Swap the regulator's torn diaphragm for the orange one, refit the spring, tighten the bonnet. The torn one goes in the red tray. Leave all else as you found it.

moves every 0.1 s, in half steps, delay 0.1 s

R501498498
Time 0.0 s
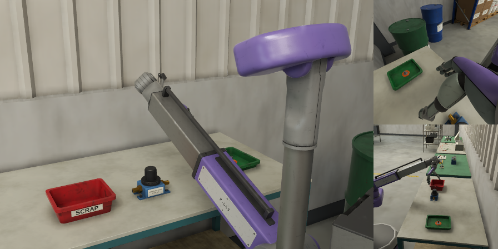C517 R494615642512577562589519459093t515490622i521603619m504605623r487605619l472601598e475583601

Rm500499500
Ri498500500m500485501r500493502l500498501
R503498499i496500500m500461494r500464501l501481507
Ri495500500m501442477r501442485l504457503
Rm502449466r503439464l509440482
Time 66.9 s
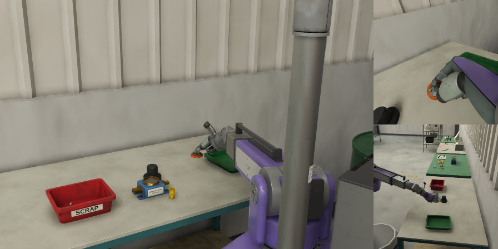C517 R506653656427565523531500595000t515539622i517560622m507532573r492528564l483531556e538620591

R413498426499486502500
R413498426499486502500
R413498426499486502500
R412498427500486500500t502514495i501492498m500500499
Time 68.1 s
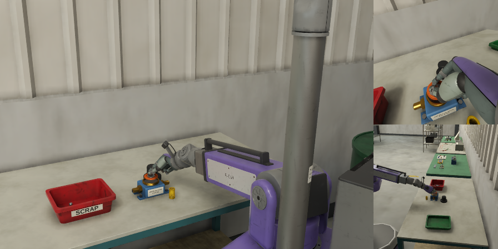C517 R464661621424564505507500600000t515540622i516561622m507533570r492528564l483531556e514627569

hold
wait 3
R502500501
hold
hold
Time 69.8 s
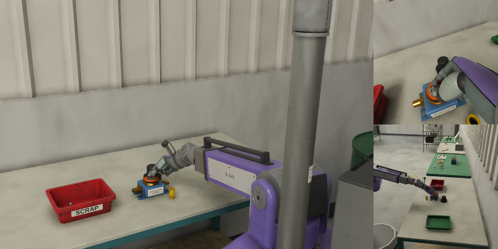C517 R464662622424565500506508599000t515540622i516560622m507533570r492528564l483531556e513625572

R502504501
R503506499
R501506498
R501504498t503515493i502489497
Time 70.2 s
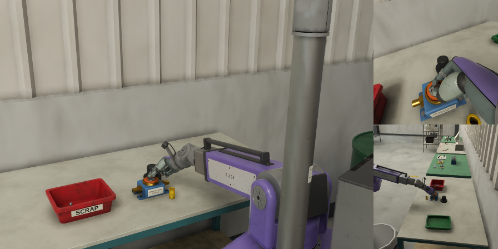C517 R464664622424565500506508599000t515540622i516560622m507533570r492528564l483531556e513627572

R500504500
R503502499
hold
hold
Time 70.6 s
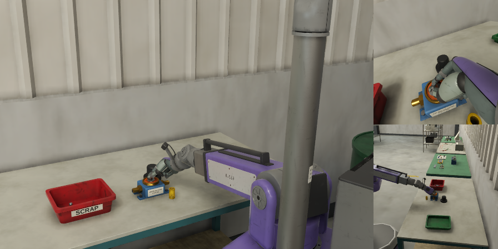C517 R464665622424565500506508599000t516539622i517560622m507533570r492528564l483531556e513627572

hold
R502498501t501508497i500495499
Rt499500500i499500500r500499500
Rt500499500i500501500r500500501
Rr500501500
Rt500500499i500501500r500500499
Rt500500499i500501500r500500499
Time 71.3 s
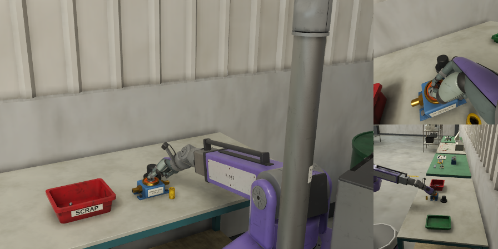C517 R464664622424566500506508599000t516537622i517561622m507533570r493528565l483531557e513627572

Rt500496500i499505501m500500501r499500500l500500501
Rt500490500i499508501m500501508r499501505l500500506
Rt500489500i499508501m500500508l500499507
Rt500493500i499504500m499502511r499503507l500501509
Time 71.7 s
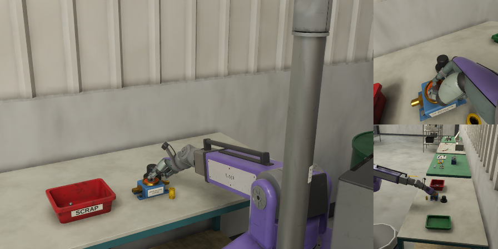C517 R464665622424565500506508599007t516529622i516568623m507533576r492529569l483530561e513627572

Rm499502506r500502507l500501505
Rt499501500i499499500m500503505r500502506
R501484498t500498500i500502500m500501503r500501503l500501502
R504462498500498500500t500494500i500506500m500501503r500500502l500501505
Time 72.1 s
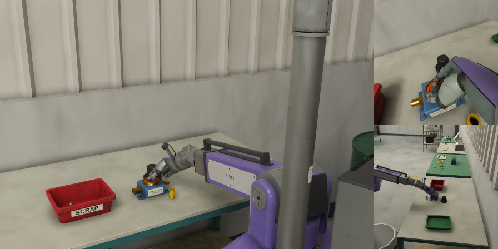C517 R464664622424565500506508599011t515526622i515569623m506536583r492531577l483531566e513626572

R527454492502492501500i500506500
R559462485503486502500t500495500m500501502
R587484480505482503500
R600504474507480505500
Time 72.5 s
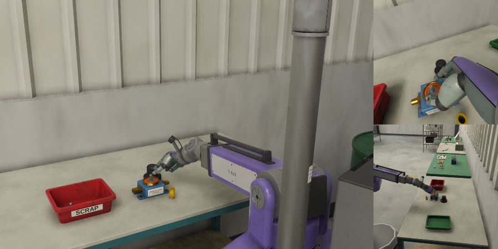C517 R474657619424565495499506600020t515520622i515575623m506536586r492531578l482532570e523621571

R601526473505480506500m500500501
R597538475505482506500
R580544479505482503500
R561540486505482503500
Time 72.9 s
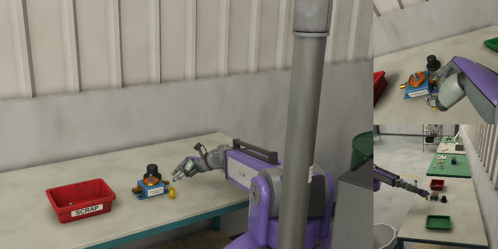C517 R492663614423562488486502599021t515519622i515575623m506536587r492531578l482532570e541629569

R535528492503486502500
R517514497
R503502499501498498500
hold
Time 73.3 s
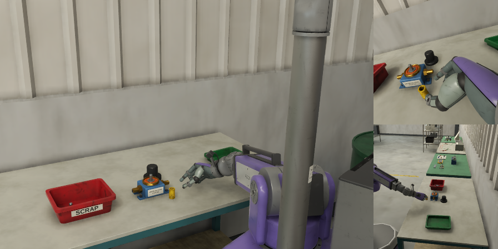C517 R497667613423562484480500598021t515519622i515575623m506536587r492531578l482532570e546632570

hold
hold
hold
R501500498
hold
hold
R500500500
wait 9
R498500499
R486508495
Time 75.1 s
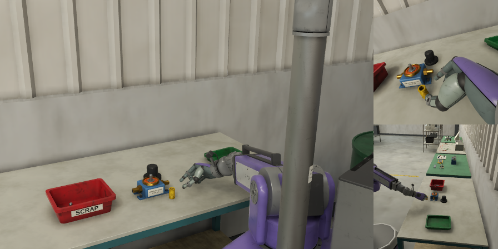C517 R496667613423562485480500598021t515519622i515575623m506536587r492531578l482532570e546632570

R471516492
R458526491
R454530490t500502500i500492500
R462528491t500505500i500489499
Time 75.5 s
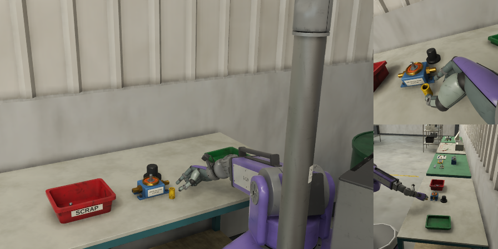C517 R491671612423562484480500598021t515519622i515575623m506536587r492531578l482532570e540636569

R473522494t500505500
R486510495t500505500i501494499
Rt500504500i500498500
Rt500504500
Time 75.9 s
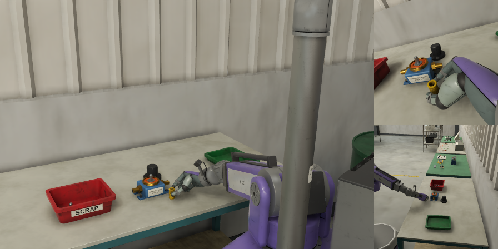C517 R486675611423562484480500598010t515525622i516564622m506536587r492531578l482532570e537638568

Rt500505500
Rt499505500i500498500
Rt500505500i501496499
Rt500502499i500498499
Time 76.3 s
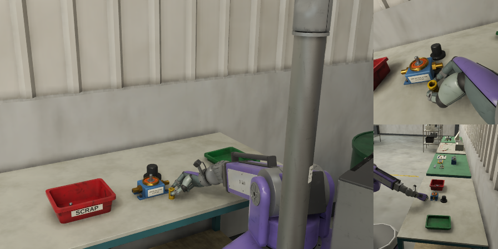C517 R486675611423562485480500598006t515529622i515564622m506536587r492531578l482532570e537638568

Rt501507498i501493499m500499498r500500498l500500499
Rt501512496i501488498m500498496r500499496l501499497
R500488500t501514495i502486497m500498496l501499496
R499470502i502485496m500498496r500499496l502499496
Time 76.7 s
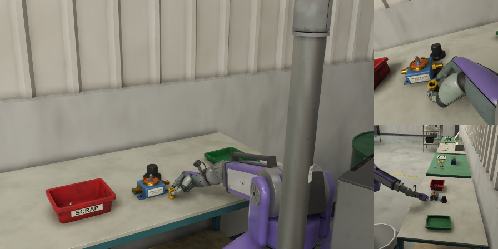C517 R486675611423562485480500598003t515530622i516563622m506535584r492531576l483531568e537638568

R495444504t502515495m500498496r500499496l502500496
R488422506m500498496r500499496l501500496
R471410514m500499496r500499496l501499496
R451410525m500499496r500499496l500499496
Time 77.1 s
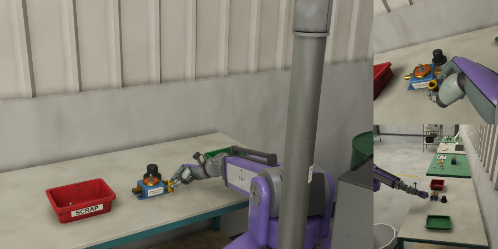C517 R484663612423562485480500598002t515530622i516562622m506533580r492530572l484531562e535627569

R432428536m500499496r500499496l500500497
R418450545499502502500m501499496r500499496
R425480543m501499496r500499496l500501499
R445510530
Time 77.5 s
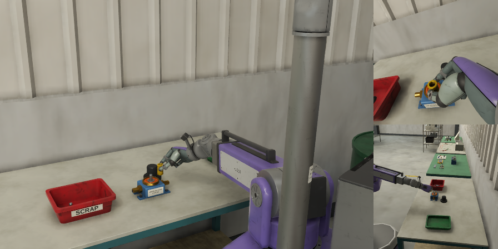C517 R470651619423562484481501598001t515530622i516562622m507532575r492528568l484530559e523619578

R473524515m500500497r500500497l500501499
R489516505
hold
Rm500501498r500501498
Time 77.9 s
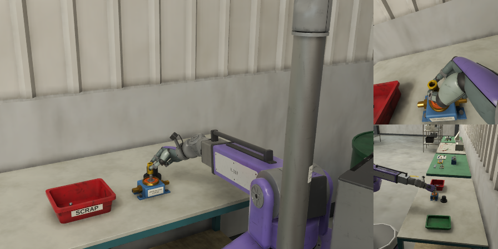C517 R465654622423562485481501598001t515530622i516562622m507532572r492528565l483531557e520622580

hold
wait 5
R502502501
R502506504498500499500
R502514504
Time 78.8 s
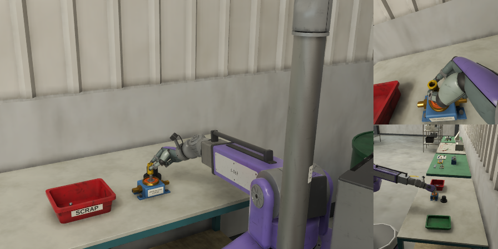C517 R465655623423562485481501598002t515530622i516562622m507533570r492529565l483531557e520622580

R502518501
R501522498
R501522498
R501520498
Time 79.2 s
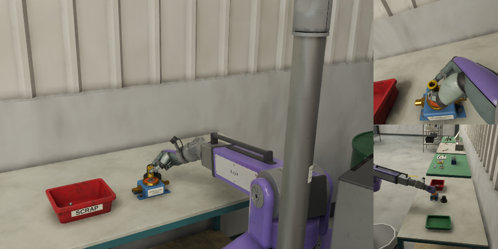C517 R465659623423562484481501598002t515530622i516562622m507533570r492529565l483531557e520626580

R502516501
R502510501
R500506500
Rt503515495i502487497r499500498
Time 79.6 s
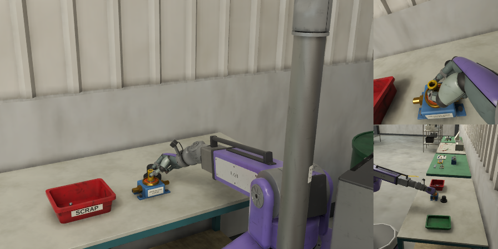C517 R465662623423562484481501598002t515530622i516562622m507533570r492529565l483531557e519628581

R501498498
hold
hold
hold
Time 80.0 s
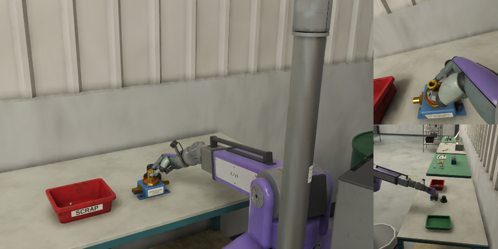C517 R465662623423562484481501598002t516530622i516562622m507533570r492529564l483531557e519628581

Rt501511497i501490498r500500499
R501496498t500504499i500497499
Rt500499500i500501500r500500499l501500500
Rr499500500l500500499
Ri500501500r499500500l500500501
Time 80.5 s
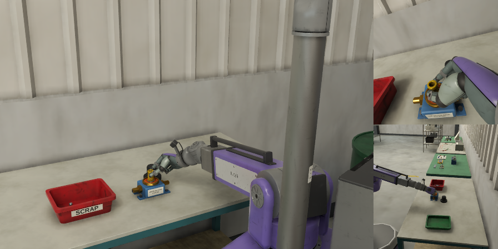C517 R465661623423562484481501598004t516528622i516563622m507533570r492529564l483531556e519628581

Rt501500500i500501500r499500500l500500501
Rt500497499i499503500r501500500
Rt500493500i499508501m500500504r500500503l500500502
Rt499491500i499511501m500500507r500501507l501499506
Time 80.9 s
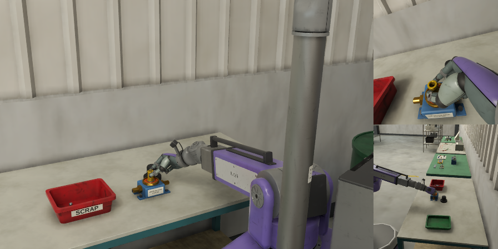C517 R465661623423562484481501598009t516526622i515567623m507533571r492529566l482531557e519628581

Rt500492500m499502511r500501505l500500510
R500488500t499500500i500501500m499501506l500500505
R500470500501500498500t500499500i501501500m499501504r500501503l500502508
R499458504504498491500t500496500i501504500m500501503r500501503
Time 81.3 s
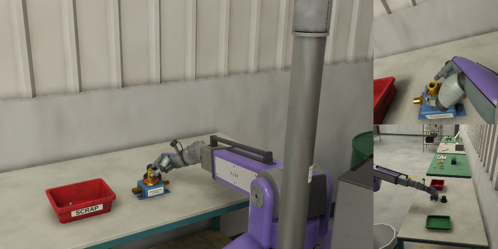C517 R465659623423562484481501598018t515520622i515573623m506534580r492530572l482531565e519626581

R499456516509494477500t500491500i500509500m500501503r500501503
R496464531510492468500t500489500i500511499m500501503r499501503
R494478547510492464500i500509499m500501503l500501502
R493490556510492464500m500501503r500500502
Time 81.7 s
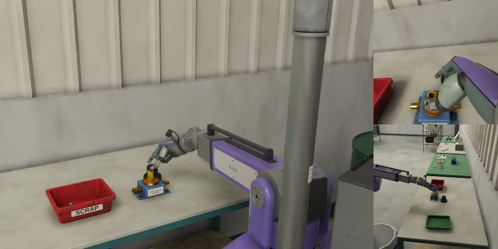C517 R465653628437576485477499597035t515510622i515585623m506535584r491531577l482532569e515615586

R494498559512492465500m500501503r500500501l500500501
R495502560512492465500
R495506557512492465500
R493508556512492465500
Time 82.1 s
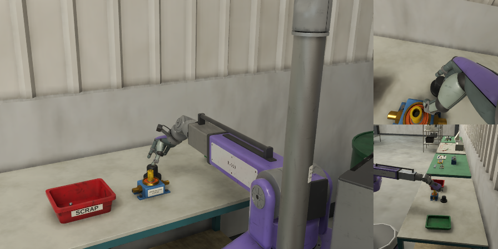C517 R464654640458590489471499596037t515508622i515587623m506536587r491531578l481532570e506610597

R493512553512492465500
R493518549512492465500
R495520543512492465500
R495518533512492465500
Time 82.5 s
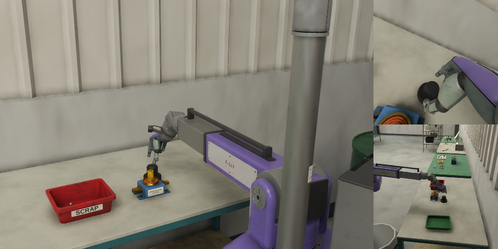C517 R463658650481598494465499594038t515508622i515587623m506536587r491531578l481532570e497609606

R495516521512492465500
R497510512509494472500
R497504505506498485500
hold
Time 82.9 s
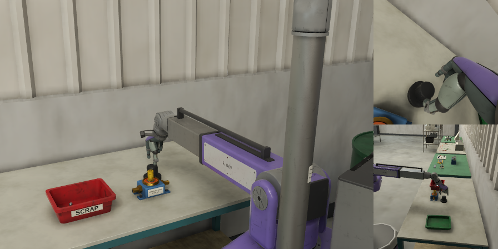C517 R463660654500600500461500592038t515508622i515587623m506536587r491531578l481532570e489609607

hold
hold
R504522498
R504544498t500502500i500497500
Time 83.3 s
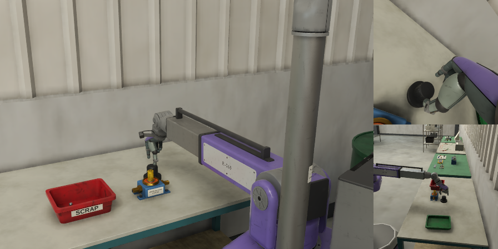C517 R463662654500600500461500592038t515508622i515587623m506536587r491531578l481532570e489610607

R504554498t500505500i500494500
R501544498t500508500i500491500
R501526498t500510500i500490500
Ri500489500
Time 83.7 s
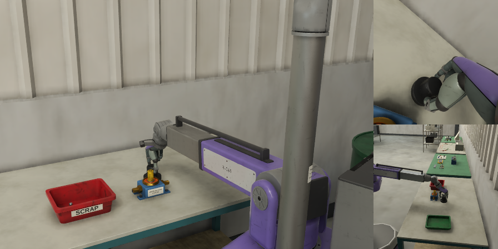C517 R463671654500600500461500592026t515516622i516578623m506536587r491531578l481532570e489618607

Rt500505500i500494500
Rt500493500i499502500
Rt501506498i501489499m500500498r500499498l501500499
Rt502520494i503475495m500498496r500499496l502499496
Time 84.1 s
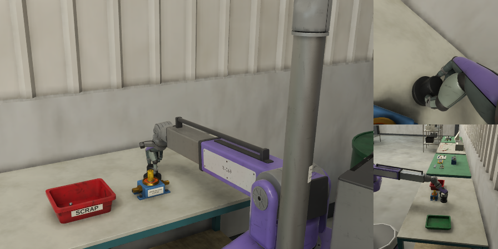C517 R463671654500600500462500592024t515516622i515575623m507536587r491531578l481532570e489618607

Rt503533489i505465489m500498496
Rm500498496r500499496l502499496
Rt503534489i505466489m500498496r500499496l502499496
Rt503534488m500498496r500499496
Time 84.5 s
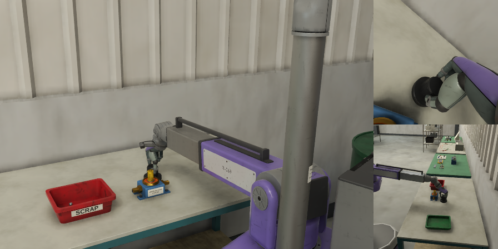C517 R463671654500600500462500592018t515518622i515570623m507534581r492530574l483531565e489618607

Rm500499496r500499496l501499496
R501486498500496500500m500499496r500499496l501500497
R502466497500490500500m500499496r500499496l500500497
R503438488500482500500m500499496r500499496l500500498
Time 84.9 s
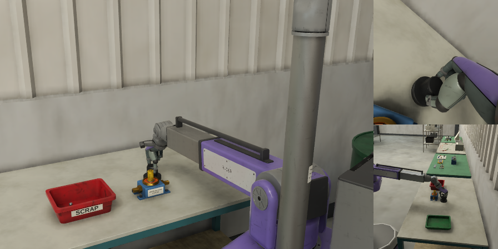C517 R463669654500600500459500591017t515519622i517571623m507532576r492529570l484530560e490616607

R503412475500472500500m500499496r500499496l500500498
R502404451500466500500
R501412428500464500500t504532489m500500497r500500497l500501499
R501432406499464502500
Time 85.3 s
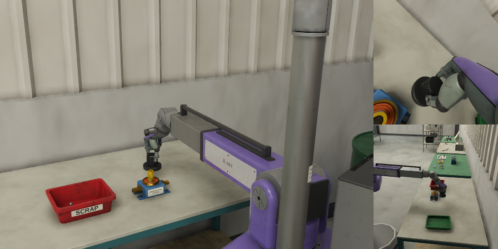C517 R464652645501600500441500581017t515519622i517571623m507531572r492528567l483530558e494602602

R502452392499462502500t505532489i503467489m500501498r500500497l500501499
R502472395499462502500
R503486410500464500500
R502494441498472499500
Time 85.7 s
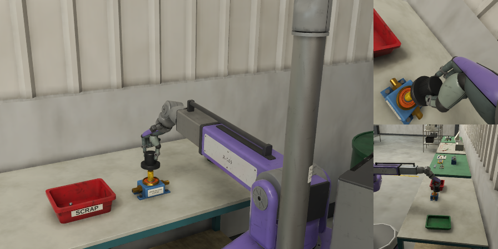C517 R464646628500600501425499566017t515519622i521570623m507532570r492528565l483531556e498597591

R502500470498484499500t506533488i500466488r500501498
R501500491
hold
Ri506468490
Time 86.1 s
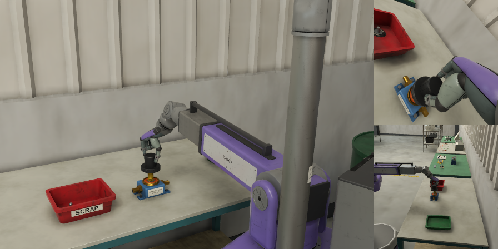C517 R464646622500600500419500558018t518518622i515570623m507532570r492529564l483531556e500597587

Rt502532489
R500506500
R499516502501500498500
R499528502
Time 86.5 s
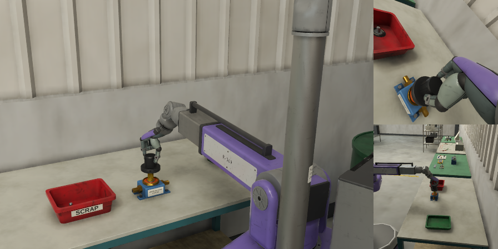C517 R464647622501600500419500558018t518518622i515570623m507532570r492529564l483531556e500598587

R500534500t501531490i506469491
R501536498
R501536498t501531490i500468490
R501528498t509533488i487467487
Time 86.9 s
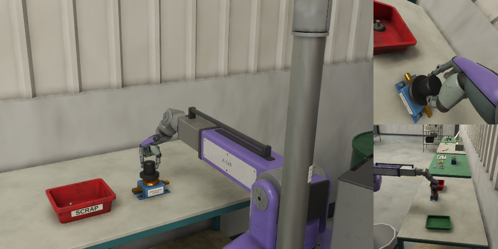C517 R463654623501600501419501558013t509520621i535565622m507532570r492529564l483531556e499604587

R501522498t515534488i486468487
R501514498t518534488i491466486
R501510498t514534488i499468488
Rt506532489i503472491
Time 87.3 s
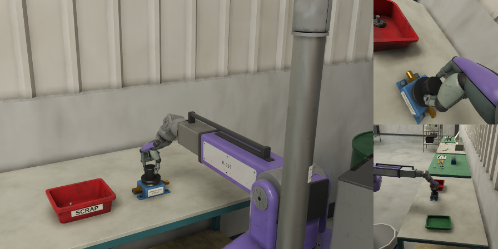C517 R463658623501600501419500558018t521517622i515569623m507532570r492529564l483531556e499607587

Rt501529491i504475493
Rt500529491i503473492
R501502498t500530490i505471491
Rt500531490i505469491
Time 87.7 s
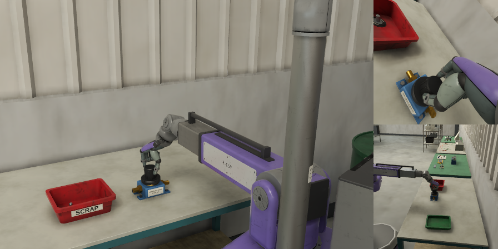C517 R464658623501600501419501558017t522519622i516571623m507532570r492529564l483531556e499607587

R501502498t500532489i505467489
R503502499t501533489i501465488
R503502499t505533488i498464487
R504500501i506467489
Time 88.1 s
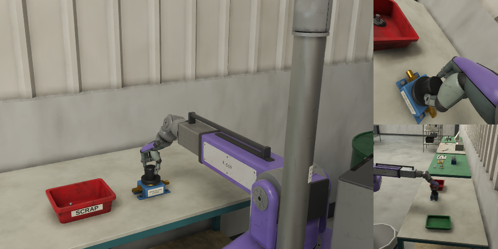C517 R464658623501600501419501558017t519519622i515570623m507532570r492529564l483531556e500607587

Rt503533489
hold
Rt501532489
R503500499500502500500
R503500499499514502500
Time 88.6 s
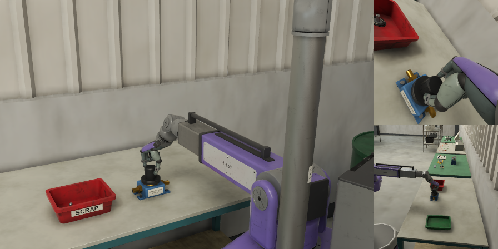C517 R464658623501600500419501558017t520519622i515570623m507532570r492529564l483531556e500607587

R503500499499532502500
R506500499499564502500t500532489
R506502499500592500500
R507502497502608501500
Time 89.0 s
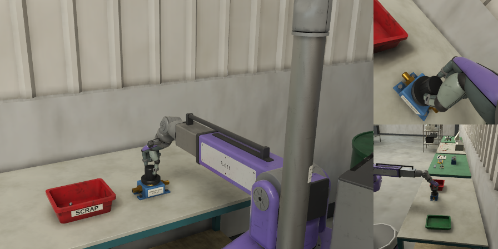C517 R464659623500600498446501584017t519519622i515571623m507532570r492529564l483531556e495607581

R505500496503614499500t499532489i506465489
R505500496501616498500
R505500496501616498500
R505500496501616498500
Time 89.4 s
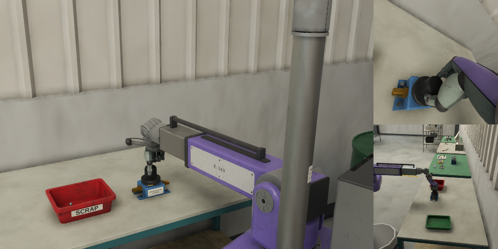C517 R465659623499600499519501598017t518519622i515571623m507532570r492529564l483531556e479607576

R503500495501616498500t499530490i505467489
R502500494499616497500t499529491i505468490
R501500496499614497500t500528491i503469490
R498502496499616497500t505530490i499468489
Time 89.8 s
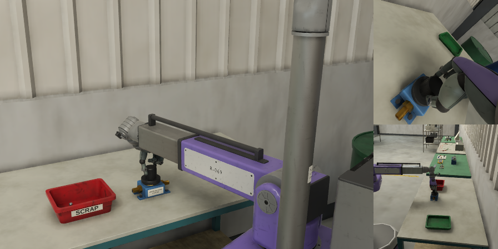C517 R465659623499600500582501557017t512519621i521570623m507532570r492529564l483531556e461608584

R498502496498610499500t507531489i499466488
R501500496498592499500
R499500497498568499500t504532489
R498500499498538499500
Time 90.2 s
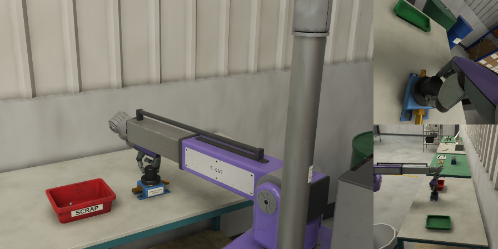C517 R465659622500600501600500499017t515519621i518571623m507532570r492529564l483531556e453608599

Ri503465488
hold
hold
hold
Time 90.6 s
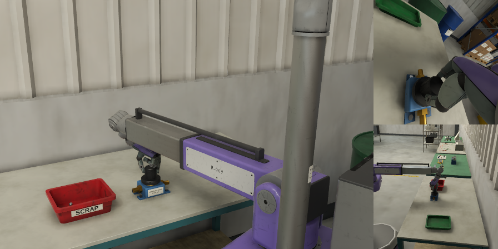C517 R465659622500600500600500492017t516519621i514571623m507532570r492529564l483531556e453608601

R499498497500496500500t502517496i503482496
R499498497500492500500t499500500i500501500r500500501
R498498499500490500500t500499500r500500501
R498498499498488499500t499499500r500500499
